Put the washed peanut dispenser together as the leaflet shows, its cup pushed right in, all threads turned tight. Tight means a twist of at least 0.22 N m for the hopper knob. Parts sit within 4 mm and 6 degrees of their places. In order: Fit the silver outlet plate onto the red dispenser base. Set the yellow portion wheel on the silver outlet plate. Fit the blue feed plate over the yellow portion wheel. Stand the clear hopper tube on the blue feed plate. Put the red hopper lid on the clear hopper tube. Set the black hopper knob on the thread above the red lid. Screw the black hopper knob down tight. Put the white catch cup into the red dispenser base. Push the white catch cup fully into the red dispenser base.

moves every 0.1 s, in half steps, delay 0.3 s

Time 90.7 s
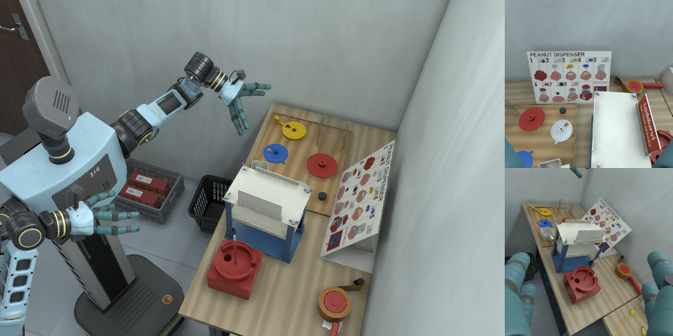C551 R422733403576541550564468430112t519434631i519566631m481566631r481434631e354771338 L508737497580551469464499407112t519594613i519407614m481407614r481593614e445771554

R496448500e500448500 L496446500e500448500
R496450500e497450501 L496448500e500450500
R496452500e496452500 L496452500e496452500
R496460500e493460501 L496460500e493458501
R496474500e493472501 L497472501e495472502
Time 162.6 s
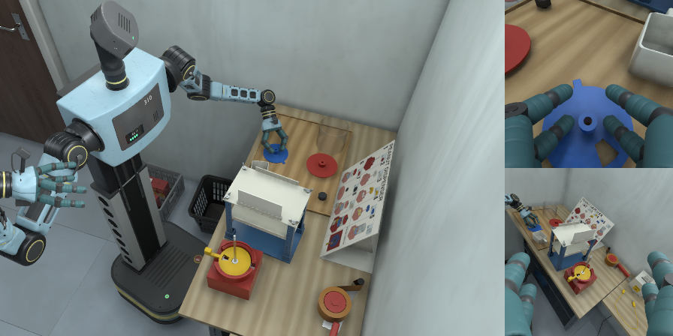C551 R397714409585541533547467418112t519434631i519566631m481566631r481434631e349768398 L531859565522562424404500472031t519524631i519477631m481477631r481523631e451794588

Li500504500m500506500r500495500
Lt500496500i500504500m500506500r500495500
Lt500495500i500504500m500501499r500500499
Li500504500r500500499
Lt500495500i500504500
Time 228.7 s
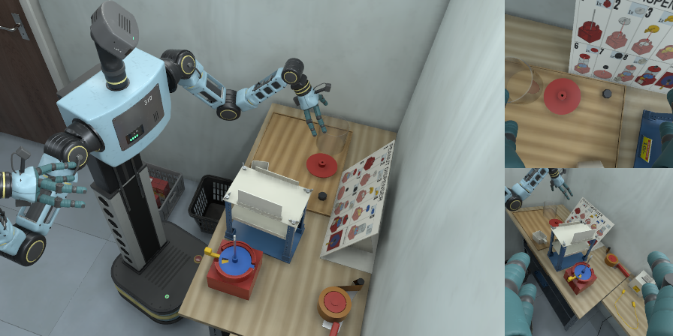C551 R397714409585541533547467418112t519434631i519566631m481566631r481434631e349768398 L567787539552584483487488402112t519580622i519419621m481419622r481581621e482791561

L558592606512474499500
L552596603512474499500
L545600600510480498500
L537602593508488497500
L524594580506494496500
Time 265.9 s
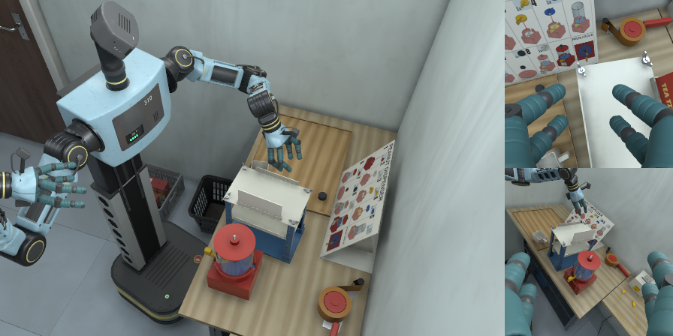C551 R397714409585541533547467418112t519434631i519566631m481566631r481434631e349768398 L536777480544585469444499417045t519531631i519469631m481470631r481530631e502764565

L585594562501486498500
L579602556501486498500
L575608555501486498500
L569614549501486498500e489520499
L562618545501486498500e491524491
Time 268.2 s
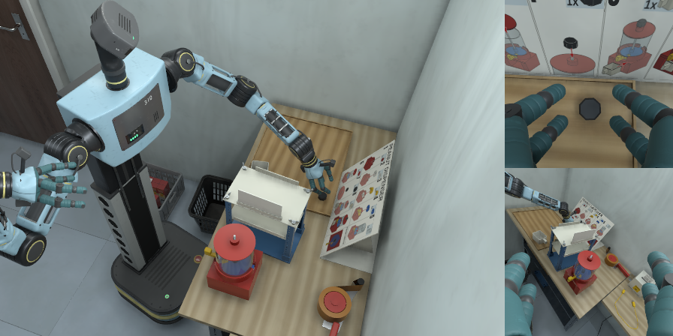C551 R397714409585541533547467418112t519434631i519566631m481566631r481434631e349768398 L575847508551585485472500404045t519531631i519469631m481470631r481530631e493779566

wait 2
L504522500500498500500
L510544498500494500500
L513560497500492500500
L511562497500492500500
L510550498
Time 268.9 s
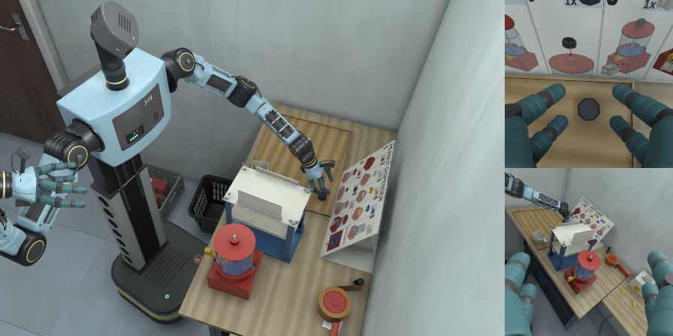C551 R397714409585541533547467418112t519434631i519566631m481566631r481434631e349768398 L576848508551585485472500404045t519531631i519469631m481470631r481530631e493780565

L506538501
hold
L499510502
hold
Lt500495500i500505500m500505500r500495500
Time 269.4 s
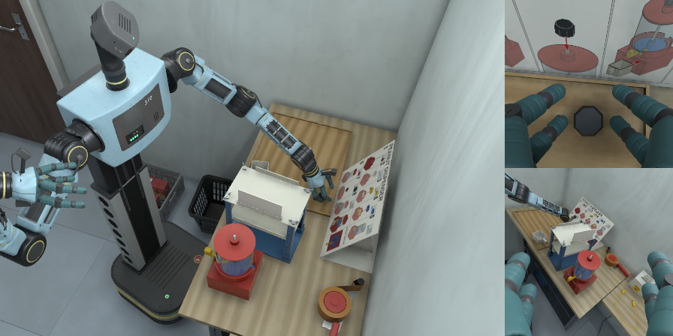C551 R397714409585541533547467418112t519434631i519566631m481566631r481434631e349768398 L578859507551585487476500403045t519531631i519469631m481470631r481530631e493782555

hold
Lt500495500i500505500m500505500
Lt500495500i500505500m500505500r500495500
Lt500495500i500505500m500505500r500495500
Lt500495500i500505500m500505500
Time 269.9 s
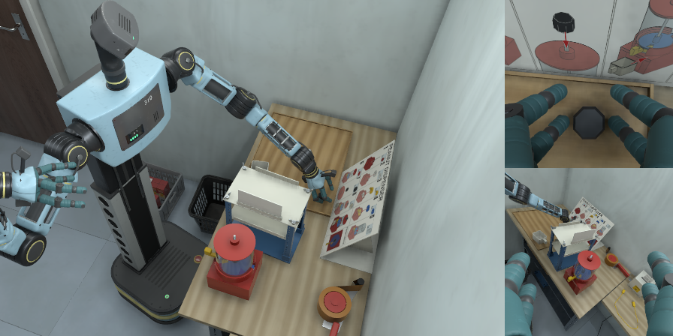C551 R397714409585541533547467418112t519434631i519566631m481566631r481434631e349768398 L578861507551585488476500403039t519527631i519472631m481472631r481528631e493782553

Lt500495500i500505500m500501500r500501500
L499498502t500495500i500505500r500501500
Lt500495500i500505500
Lt500495500i500505500
Lt500495500i500505500
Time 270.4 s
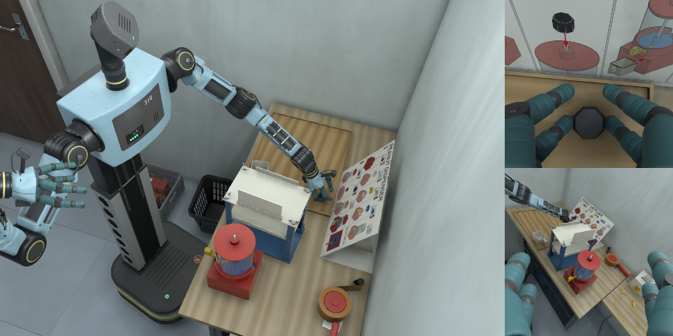C551 R397714409585541533547467418112t519434631i519566631m481566631r481434631e349768398 L578861507551585488476500403025t519520631i519479631m481477632r481524631e493782553

Lt500495500i500505500
Lt500495500i500505500
Lt500495500i500505500
Lt500495500i500505500
Lt500495500i500505500
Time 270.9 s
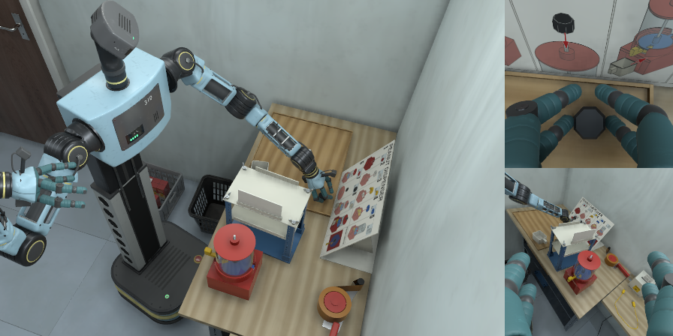C551 R397714409585541533547467418112t519434631i519566631m481566631r481434631e349768398 L579861507551585488476500403011t518513631i519486631m481477631r481525631e493782553

Lt500496500i500505500
Lt500499499i500501499m500503499r500498499
Lt500496498i500506497m500508498r500492498
Lt500497498i500504498m500506499r500494499
Li500504498m500505499
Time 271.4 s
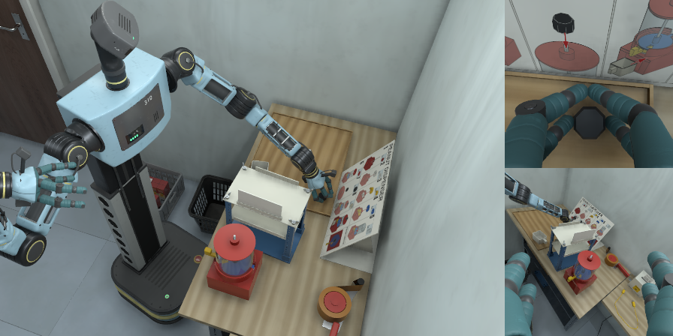C551 R397714409585541533547467418112t519434631i519566631m481566631r481434631e349768398 L579861507551585488476500403000t518506632i519492631m481477631r481525631e493782553

hold
hold
hold
hold
hold
hold
hold
hold
hold
hold
hold
hold
Lt500498499
hold
hold
hold
Lt500498499i500503499
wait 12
L497496501
L499484502
L499472502
L499460502
L498458504
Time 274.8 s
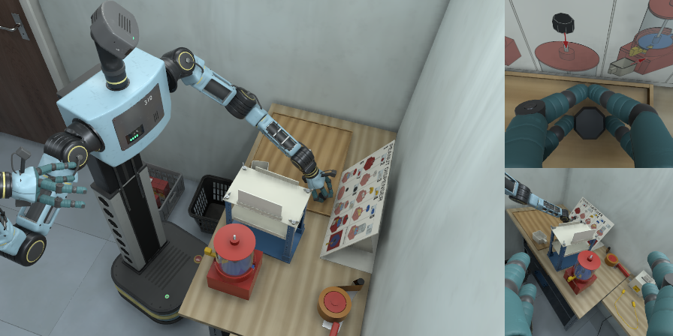C551 R397714409585541533547467418112t519434631i519566631m481566631r481434631e349768398 L578861507551585488476500403000t518505631i519492631m481478631r481524631e493782553

L498468504
L498482504
hold
hold
L499498502
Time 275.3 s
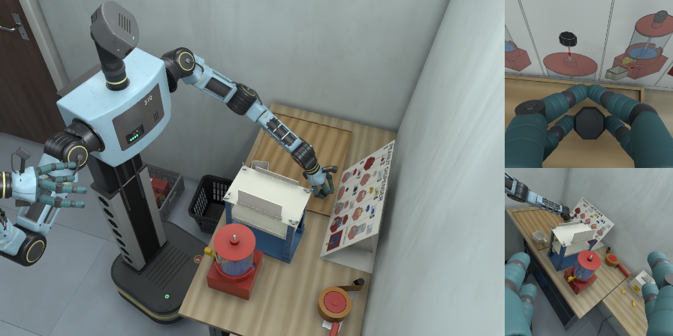C551 R397714409585541533547467418112t519434631i519566631m481566631r481434631e349768398 L579854507551585488476500403000t518505631i519492631m481478631r481524631e493781558

hold
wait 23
L499470502500502500500e506490519
L499438502498506499500e511480535
L496402500498512499500e514470552
L491380495498518499500e514464557
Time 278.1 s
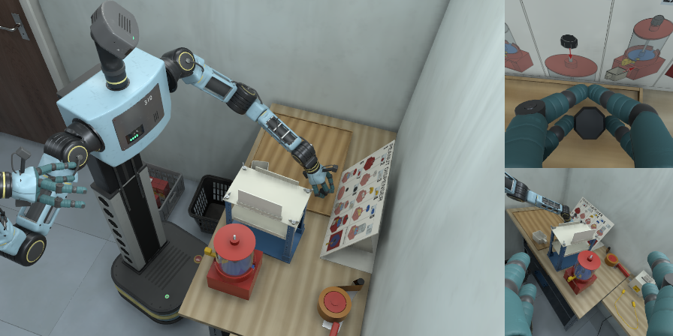C551 R397714409585541533547467418112t519434631i519566631m481566631r481434631e349768398 L579853507551585488476500403000t518505631i519492631m481478631r481524631e493781558

L484368487498522499500e513460554
L477362479498526499500
L470364471497526501500
L463366463499526502500
L456372455499526502500
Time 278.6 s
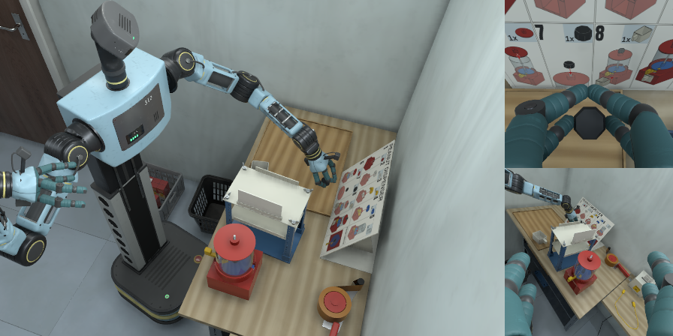C551 R397714409585541533547467418112t519434631i519566631m481566631r481434631e349768398 L577832505550584482466499406000t518505631i519492631m481478631r481524631e495776568

L448376448500526500500
L441382440498526499500
L435388433498526499500e519474485
L431398429497526501500
L427404424499528502500
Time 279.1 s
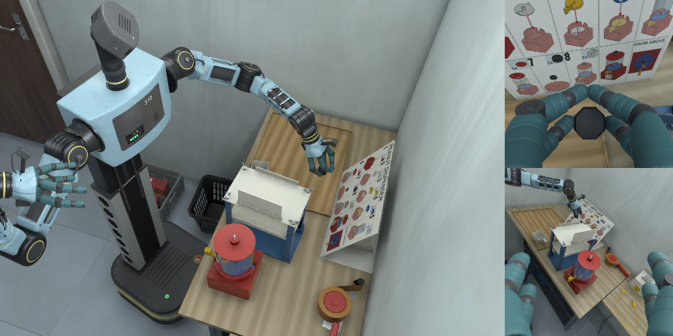C551 R397714409585541533547467418112t519434631i519566631m481566631r481434631e349768398 L569806497546584472450499413000t518505631i519492631m481478631r481524631e498768573

L420412419499528502500
L416420414500528500500
L413428410500526500500
L412436410500526500500
L408444408500526500500
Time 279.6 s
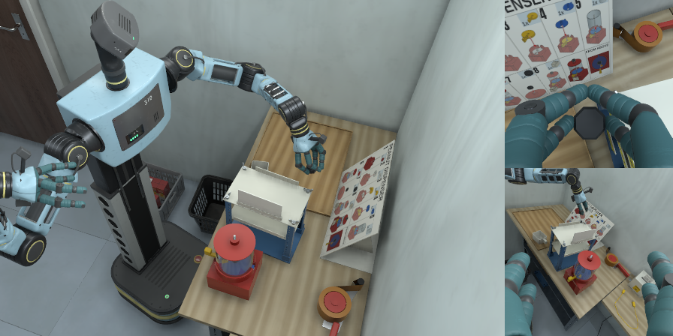C551 R397714409585541533547467418112t519434631i519566631m481566631r481434631e349768398 L554786481540584464435498424000t518505631i519492631m481478631r481524631e502764568

L406452407500526500500e511486422
L403460405500526500500
L403468405500526500500
L401478404500526500500
L399486403500526500500
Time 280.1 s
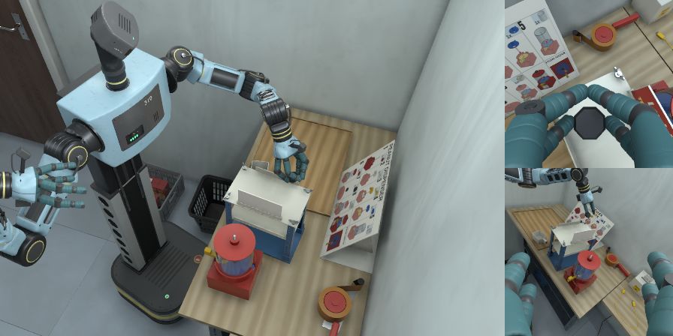C551 R397714409585541533547467418112t519434631i519566631m481566631r481434631e349768398 L536774461533584457422499437000t518505631i519492631m481478631r481524631e505763554

L398498405500526500500
L397510407499524502500e479496417
L400526410499516502500
L402542416
L410562427500504500500
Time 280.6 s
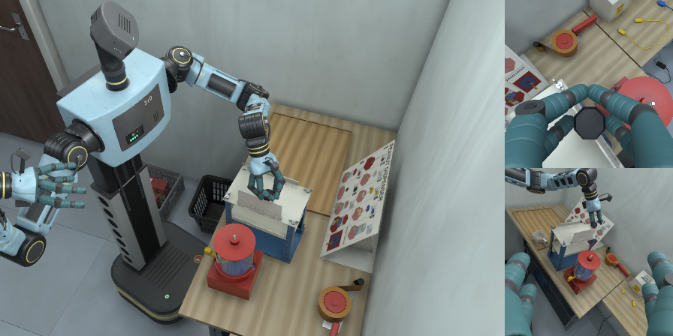C551 R397714409585541533547467418112t519434631i519566631m481566631r481434631e349768398 L515771441525585453412500453000t518505631i519492631m481478631r481524631e503761536

L418576437
L436580458500500500500
L454574476
L473552491
hold
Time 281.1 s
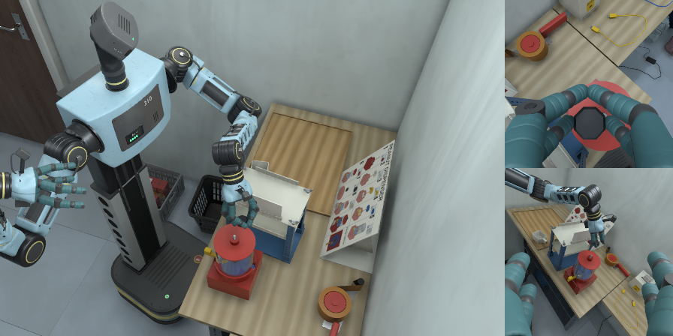C551 R397714409585541533547467418112t519434631i519566631m481566631r481434631e349768398 L496782424522585452409500458000t518505631i519492631m481478631r481524631e497764521

hold
hold
hold
hold
hold
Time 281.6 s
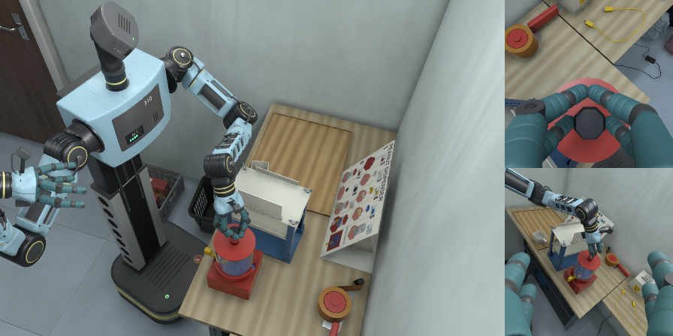C551 R397714409585541533547467418112t519434631i519566631m481566631r481434631e349768398 L492790421522585452410499457000t518505631i519492631m481478631r481524631e493768519

L500498504
L501498507
hold
hold
hold
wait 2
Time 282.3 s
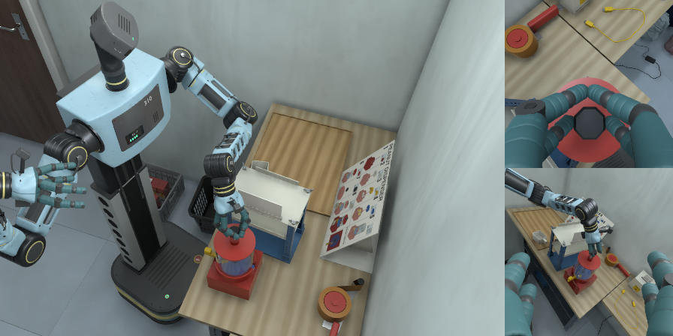C551 R397714409585541533547467418112t519434631i519566631m481566631r481434631e349768398 L492790422522585452410499457000t518505631i519492631m481478631r481524631e493768519

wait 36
L500506504
L500512504e502498501
hold
hold
hold
L498500504
hold
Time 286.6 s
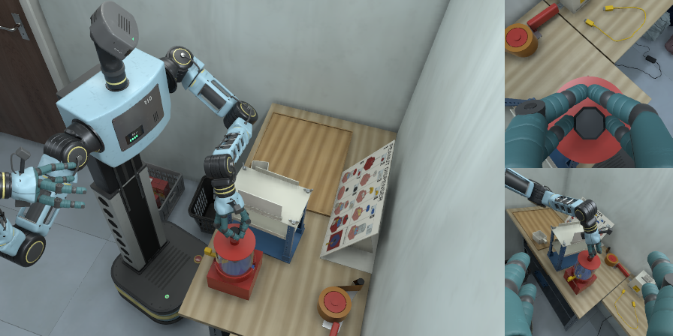C551 R397714409585541533547467418112t519434631i519566631m481566631r481434631e349768398 L492791422522585452410500457000t518505631i519492631m481478631r481524631e494768520

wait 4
L498500504
L498502504
L498504504
L498506504
L501510503
L501514503
L500512504
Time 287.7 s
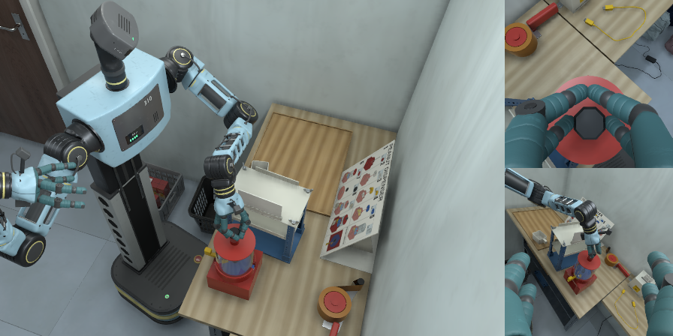C551 R397714409585541533547467418112t519434631i519566631m481566631r481434631e349768398 L492792422522585452410499457000t518505631i519492631m481478631r481524631e494768520

hold
hold
hold
hold
hold
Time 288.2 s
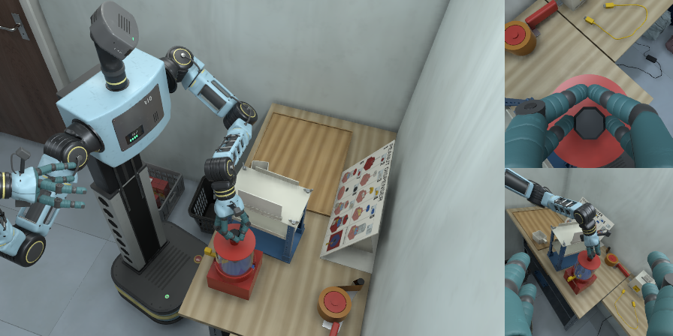C551 R397714409585541533547467418112t519434631i519566631m481566631r481434631e349768398 L492795422522585452410499457000t518505631i519492631m481478631r481524631e493769521

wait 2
L499506502
L499510502501500503500t500499500
L499510502t500505500i500497499m500502499r500498499
Lt500516501i500486501m500496500r500503500
Lt500521501i500479501m500493500r500506500
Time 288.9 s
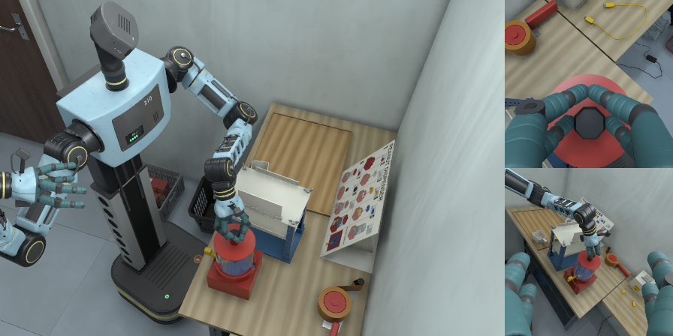C551 R397714409585541533547467418112t519434631i519566631m481566631r481434631e349768398 L492795422522585452410499457000t518505631i519492631m481478631r481524631e493770521

Lt500519500i500481501m500493500r500506500
L500500504
Lr500502500
Lt500502500
hold
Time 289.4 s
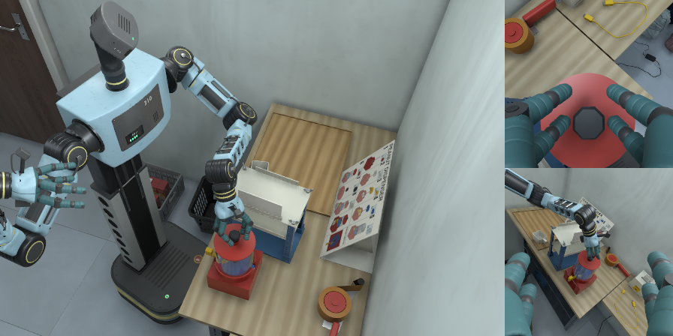C551 R397714409585541533547467418112t519434631i519566631m481566631r481434631e349768398 L492796422521585453410499457037t519527631i519474632m481472631r481529631e493770521

hold
L494476515
L489458526t500495500i500506500m500505500r500495500
L489454526505490507500
L492468520510480516500t500495500m500505500
L495482511515472523500t500499500i500503499m500502500r500499500
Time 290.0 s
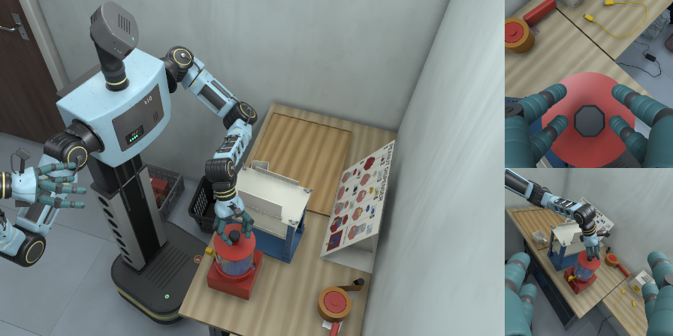C551 R397714409585541533547467418112t519434631i519566631m481566631r481434631e349768398 L491795423521585452410499457043t519530631i519470631m481470631r481530631e493770521

L496492503517468524500t500495499i500508498m500507499r500493499
L498496499518464525500t500498500i500501500m500502500r500497500
L500500500518462525500t500495499i500506499m500506499r500494499
L500502500519462523500t500501500i500497500m500499500r500501500
L500504500520462522500t500501500i500498500
